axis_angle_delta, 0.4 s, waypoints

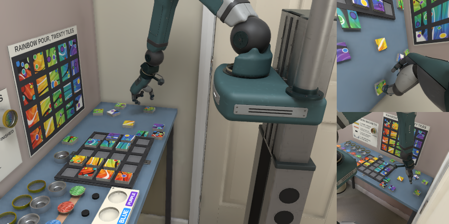R 429 -330 88, -23 -50 -84, 93 16 -35, 30, tips 16 16 124, 15 78 125, 6 43 74. Base. Camera 227 899 593, 7 -91 -41, -100 -9 2

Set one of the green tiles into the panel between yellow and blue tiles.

position: -0.8 -6.3 -3.4; rotation: -0.02 -0.61 -0.79 29.4; gripper: 3.0; thumb: 0.0 0.0 0.0; index: 0.0 0.0 0.0; middle: 0.0 0.0 0.0
base: 0.0 0.0 0.0
